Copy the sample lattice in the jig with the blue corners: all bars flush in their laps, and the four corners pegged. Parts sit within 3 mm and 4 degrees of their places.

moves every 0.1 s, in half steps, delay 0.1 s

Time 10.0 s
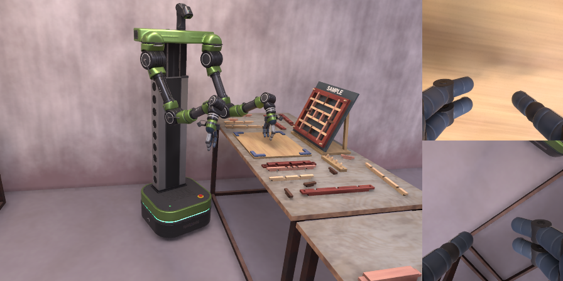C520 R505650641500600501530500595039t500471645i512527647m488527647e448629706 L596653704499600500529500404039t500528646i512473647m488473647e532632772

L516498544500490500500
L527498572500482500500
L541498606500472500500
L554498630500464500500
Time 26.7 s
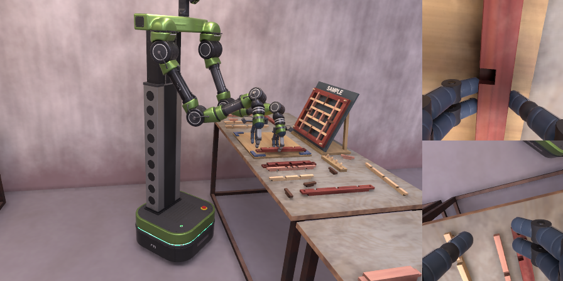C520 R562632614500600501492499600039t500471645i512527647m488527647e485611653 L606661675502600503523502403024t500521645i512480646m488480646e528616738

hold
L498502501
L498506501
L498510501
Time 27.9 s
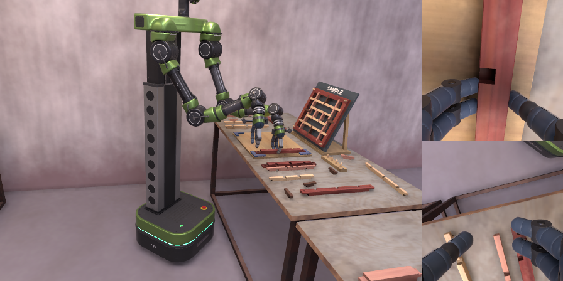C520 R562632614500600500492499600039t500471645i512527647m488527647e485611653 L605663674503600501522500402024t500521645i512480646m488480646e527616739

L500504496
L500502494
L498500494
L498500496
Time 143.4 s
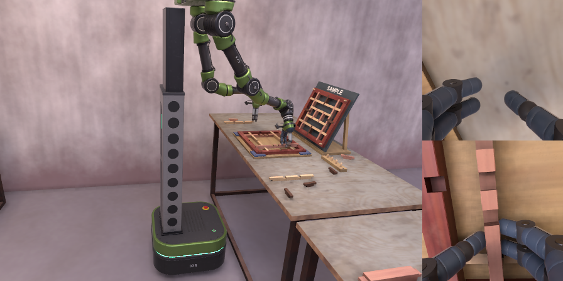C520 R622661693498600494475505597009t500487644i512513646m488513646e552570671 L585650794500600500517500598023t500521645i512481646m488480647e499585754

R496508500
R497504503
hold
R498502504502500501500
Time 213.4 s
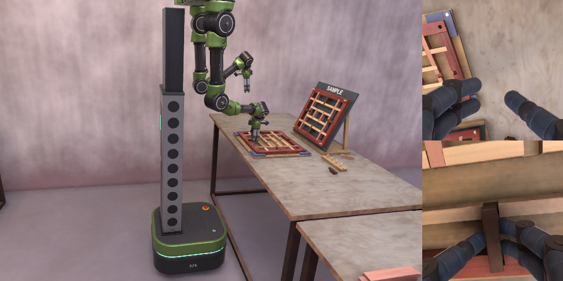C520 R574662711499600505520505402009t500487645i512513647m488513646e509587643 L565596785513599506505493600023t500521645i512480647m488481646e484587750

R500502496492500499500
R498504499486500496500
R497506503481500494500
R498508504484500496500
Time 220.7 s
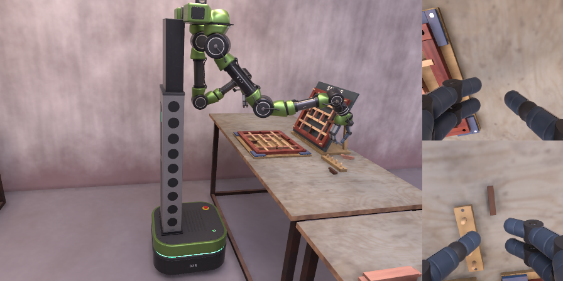C520 R669627621500600500402500482023t500479645i512520646m488520646e568590631 L565625785513599506505493600023t500521645i512480647m488481646e483614749

R498550499e503550499 L497552501e502552501
R498550499e503550499 L497552501e502552501
R497550501e503550499 L500552500e502552501
R497548501e502550501 L500550500e502552501
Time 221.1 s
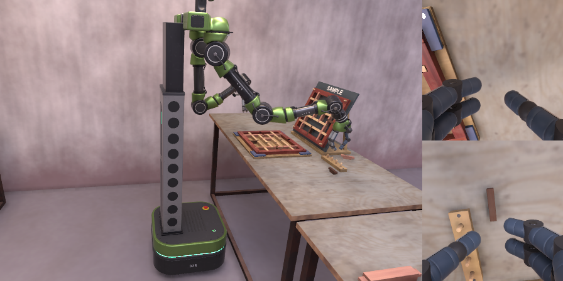C520 R669636621500600500402500482023t500479645i512520646m488520646e569599631 L565634785513599506505493600023t500521645i512480647m488481646e483623749

R497546501e503550499 L498548499e502552501
R497548501e503550499 L497550501e502552501
R497550501e503550499 L497550501e502552501
R497548501e503550499 L497550501e502552501
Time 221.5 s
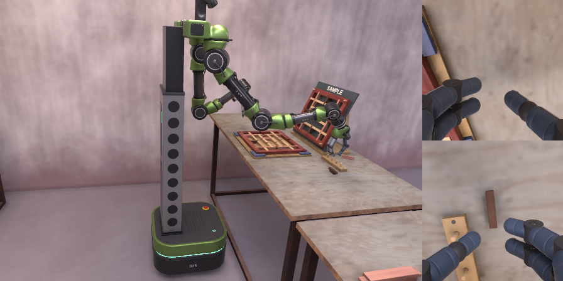C520 R669645621500600500402500482023t500479645i512520646m488520646e569607631 L565642785513599506505493600023t500521645i512480647m488481646e483632749

R497546501e503550499 L497546501e504552502
R497536501e504548500 L497538501e508552501
R497526501e504536500 L497526501e508540501
Le506524500
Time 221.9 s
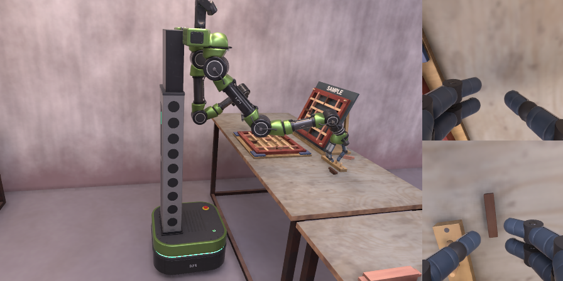C520 R669652621500600500402500482023t500479645i512520646m488520646e569616631 L565649785513599506505493600023t500521645i512480647m488481646e484640749

hold
hold
L498502499
hold
hold
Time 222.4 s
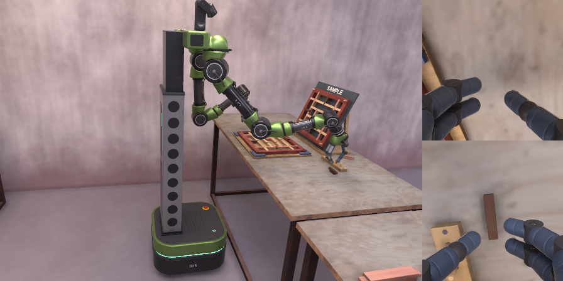C520 R669652621500600500402500482023t500479645i512520646m488520646e569617631 L565650785513599506505493600023t500521645i512480647m488481646e484641749

hold
R498508499
R500518500
R500532500
R500542500503498499500
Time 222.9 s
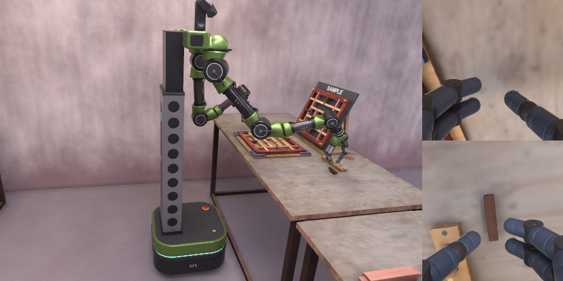C520 R670654621500600500402500482023t500479645i512520646m488520646e569617631 L565650785513599506505493600023t500521645i512480647m488481646e484641749

R500548500
R500548500
R500544500
R497538501
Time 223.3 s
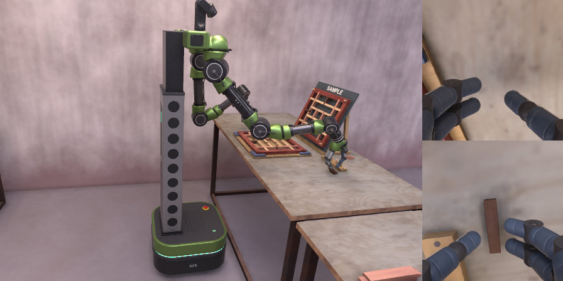C520 R670662621500600501402500481023t500479645i512520646m488520646e568618631 L565650785513599506505493600023t500521645i512480647m488481646e484641749

R497530501
R497520501
hold
hold
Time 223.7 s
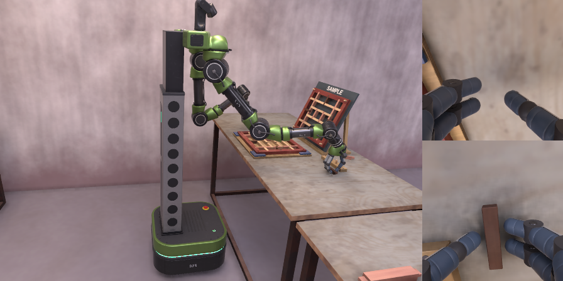C520 R670667621500600501402500481023t500479645i512520646m488520646e567618631 L565650785513599506505493600023t500521645i512480647m488481646e484641749

R498500499
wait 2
Rt500505500i500496500m500495500
hold
Ri500496500
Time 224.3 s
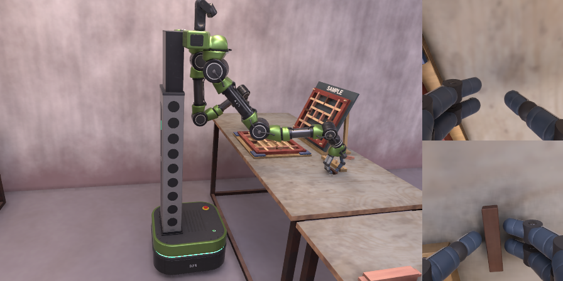C520 R670668621500600501402501481018t500482645i512517646m488517646e567618631 L565650785513599506505493600023t500521645i512480647m488481646e484641749

R497500501t500505500i500496500m500495500
Ri500496500m500495500
Rt500505500i500496500m500495500
Rt500501500i500499500m500499500
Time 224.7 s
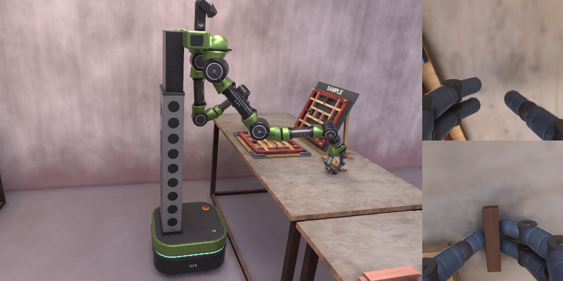C520 R670667621501600501402501481011t500485646i512514647m488513647e567618631 L565650785513599506505493600023t500521645i512480647m488481646e484641749

Rt500507497i500496498m500496498
Rt500512494i500492496m500491496
Rt500515493i500489496m500489495
R497494501m500489495
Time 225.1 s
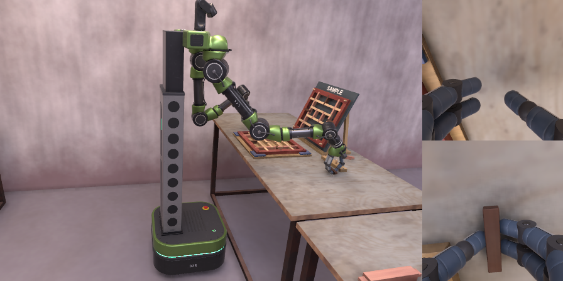C520 R670668621500600501402500481009t500487645i512514646m488513646e567618631 L565650785513599506505493600023t500521645i512480647m488481646e484641749

R497484501i500489496
R497468503500498500500m500488496
R494450510500496500500
R487438531498488499500
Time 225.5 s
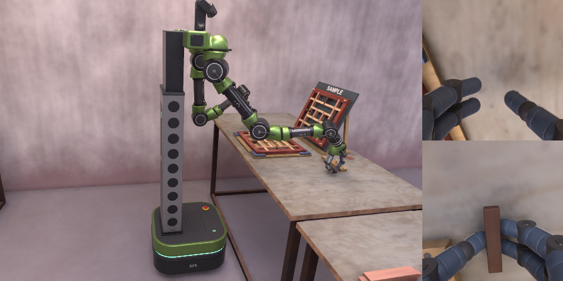C520 R670664622500600501402500480009t500487645i512514646m488513647e567618631 L565650785513599506505493600023t500521645i512480647m488481646e484641749

R474434563498474499500
R459442598498460499500
R445456631499446497500
R437474651501436498500
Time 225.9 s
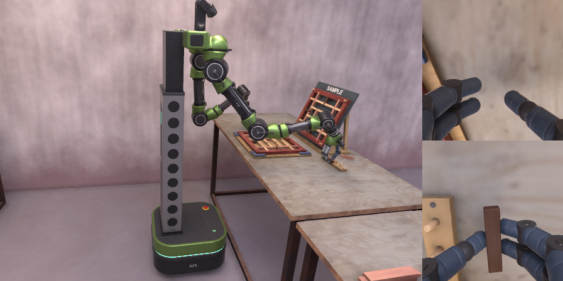C520 R664654635501600500408501461009t500487645i512514646m488513647e564621636 L565650785513599506505493600023t500521645i512480647m488481646e484641749

R432486662501430498500
R431494666501426498500
R433498667501424498500
R433500667503424499500
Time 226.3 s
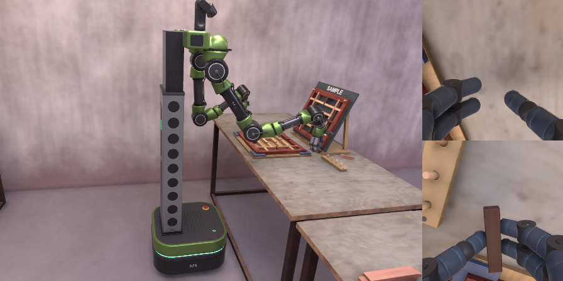C520 R653652663503600500431502427009t500487645i512514646m488513647e558626645 L565650785513599506505493600023t500521645i512480647m488481646e484641749

R433498667503424499500
R430500668503424499500
R430500668503422497500
R431500666503424497500
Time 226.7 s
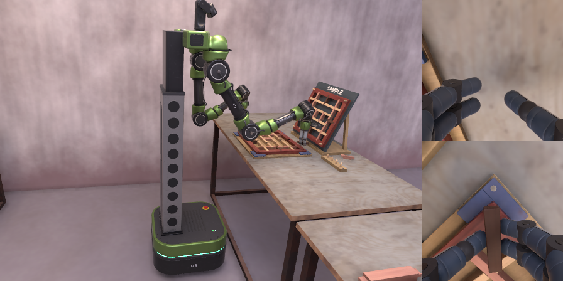C520 R642652691504600502469503405009t500487645i512514646m488513647e555627653 L565650785513599506505493600023t500521645i512480647m488481646e484641749

R432500662503424497500
R438506650504430500500
R446514629504440500500
R459520598504456502500
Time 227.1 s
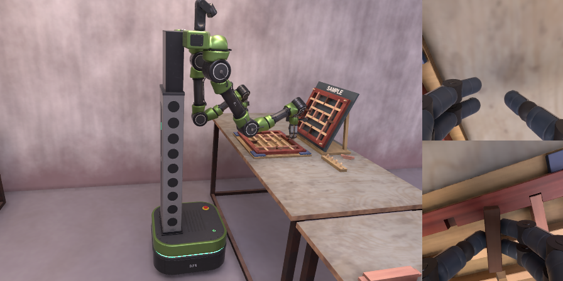C520 R631653716504600505510505401009t500487645i512514646m488513647e556624663 L565650785513599506505493600023t500521645i512480647m488481646e484641749

R473526560502472501500 L498498499
R486524529t500512495m500488494
R494520510
R497512501
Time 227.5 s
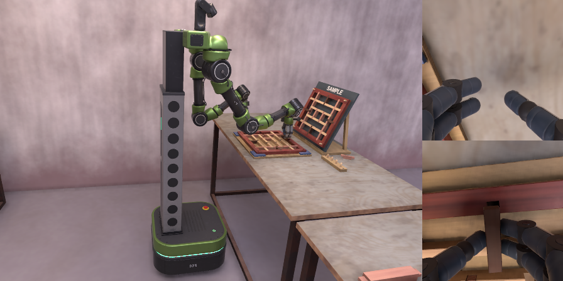C520 R628658724503600506522505403009t500487645i512514646m488512646e555623666 L565650785513599506505493600023t500521645i512480647m488481646e484641749

R498506499
hold
hold
hold
hold
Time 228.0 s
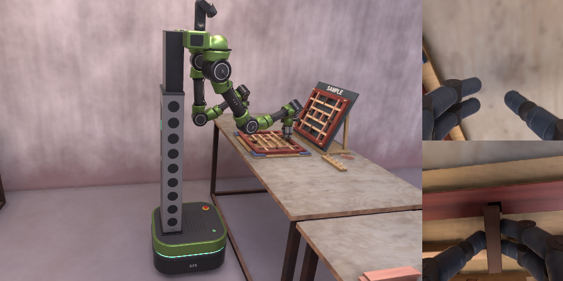C520 R628659724503600506522505403009t500487645i512514646m488512646e555624666 L565650785513599506505493600023t500521645i512480647m488481646e484641749

hold
R500498496
hold
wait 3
R498500499501494498500
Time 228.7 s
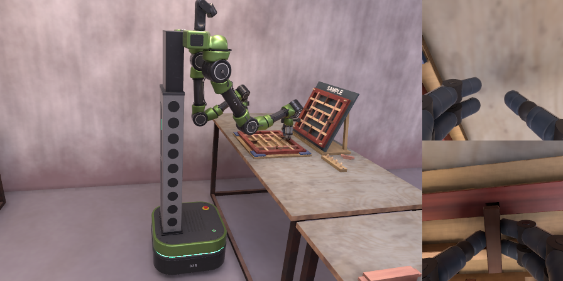C520 R628659724503600506522505403009t500487645i512514646m488512646e555624666 L565650785513599506505493600023t500521645i512480647m488481646e484641749

R498502499501490498500
R498506499
R498508499
R496508498
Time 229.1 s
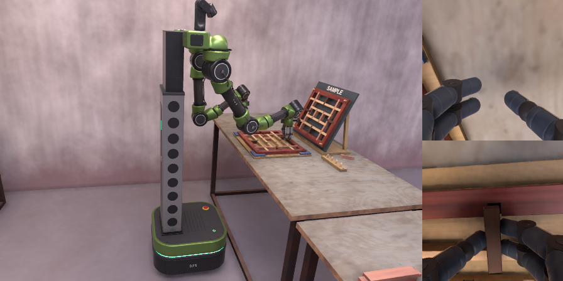C520 R628660724503600506526505404009t500487645i512514646m488512646e555623666 L565650785513599506505493600023t500521645i512480647m488481646e484641749

R493506497
R494510498500500504500
R498514499499500508500
R503512499
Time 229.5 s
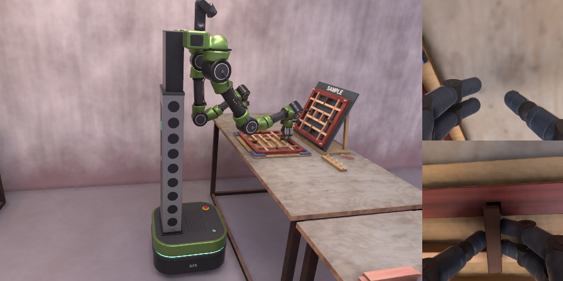C520 R628661724501600506526506404009t500487645i512513646m488512646e556623666 L564650785513599506505493600023t500521645i512480647m488481646e484641749

R502508496
R500504494496500500500
R499502493492500499500
R496504498486500498500
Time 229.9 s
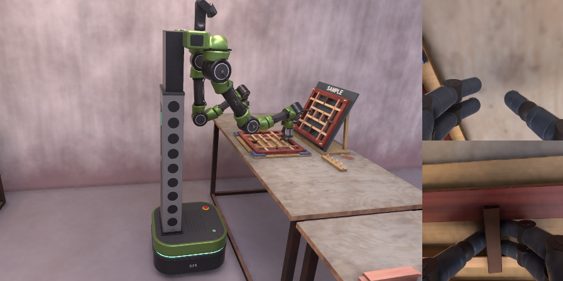C520 R628663723500600504526504404009t500487645i512513646m488512646e557623666 L565650785513599506505493600023t500521645i512480647m488481646e484641749

R497506501480500496500
R498508504
R498508504
R499506502
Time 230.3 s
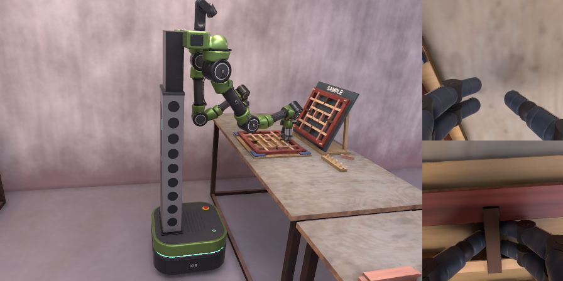C520 R628664724501600495526495404009t500487645i512513646m488512646e557622669 L565650785513599506505493600023t500521645i512480647m488481646e484641749

R498504499i500488495m500489496
R498504499
hold
hold
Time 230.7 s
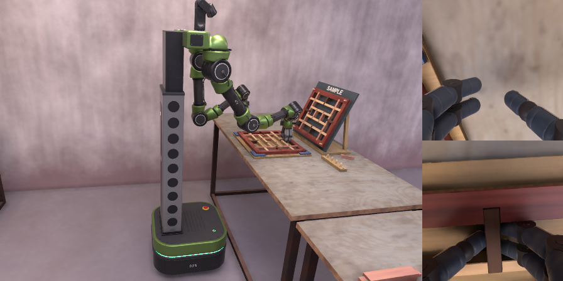C520 R628665724501600495526495404009t500487644i512513646m488513646e557622669 L564650785513599506505493600023t500521645i512480647m488481646e484641749

Rt500509497i500491497m500491497
Rt500503499i500497499m500497499
Rt500499500i500501500m500501500
Rt500497500i500502500m500502500
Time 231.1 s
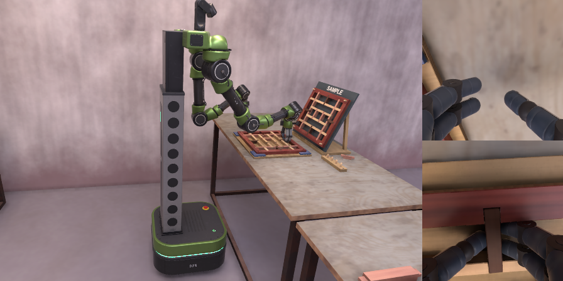C520 R628665724501600495526495404010t500487644i512515647m488514647e557622669 L564650785513599506505493600023t500521645i512480647m488481646e484641749

Rt500496500i500503499m500503499
Rt500495501i500503500m500503500
Rt500495501i500503500m500503500
Rt500495501
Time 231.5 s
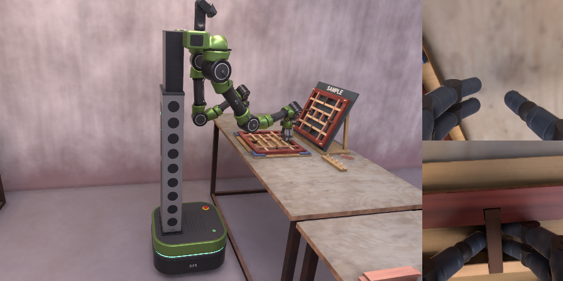C520 R628665724501600495526495404015t500485644i512518646m488517646e557622669 L565650785513599506505493600023t500521645i512480647m488481646e484641749

R498500499t500494501i500502500m500501500
R498492499t500494502
R499482497
R499466493
R499452482500504500500t500501500
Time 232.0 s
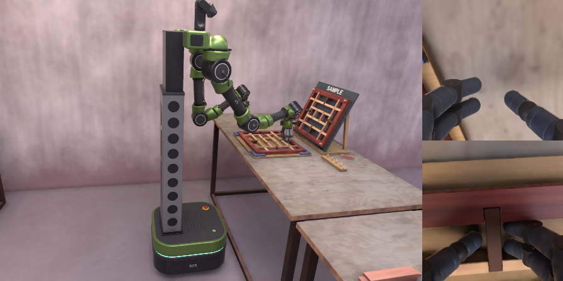C520 R628663724501600495526495404022t500480645i512519646m488518646e557621669 L565650785513599506505493600023t500521645i512480647m488481646e484641749

R497444455500510500500t500502499i500499500
R497446425502516501500t500501500m500501500
R495458387504526502500i500500501
R496472360504532502500
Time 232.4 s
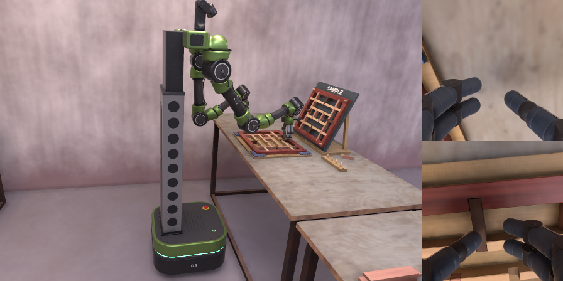C520 R628655716501600496520496402021t500481645i512519646m488518646e556624664 L565650785513599506505494600023t500521645i512480647m488481646e484641749

R495486342504538502500t500499500i500501500
R494494333504540500500
R493498330504544500500
R493500330504546500500
